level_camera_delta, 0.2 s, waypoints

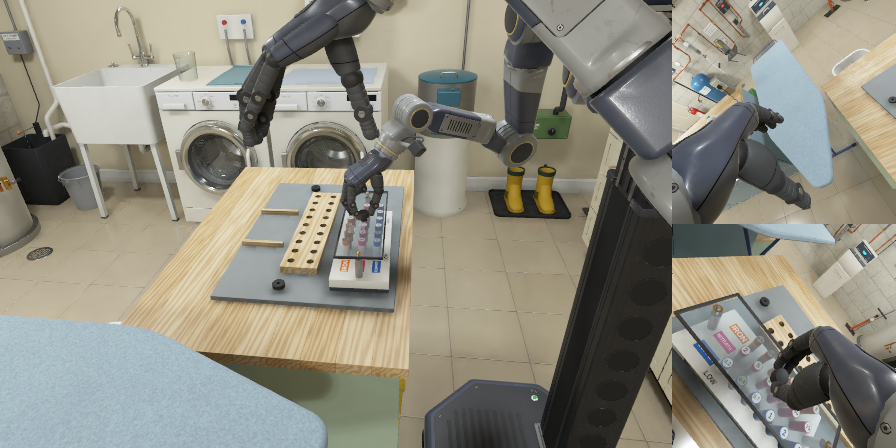R 39 502 910, 0 100 -1, -97 0 -23, 15, tips 15 32 124, 24 61 125, 7 62 126, -10 42 56, -22 42 51. L -31 155 464, 0 100 0, 99 0 -15, 96, tips 15 12 123, 21 -106 124, 4 -106 125, -13 -107 122, -28 -104 102. Base. Camera 627, -2 50 86, 100 5 0

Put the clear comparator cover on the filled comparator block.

R500507501500500500485t503527489i498488496m499485493r500500500l500500500 L500500500500500500500 B500500500
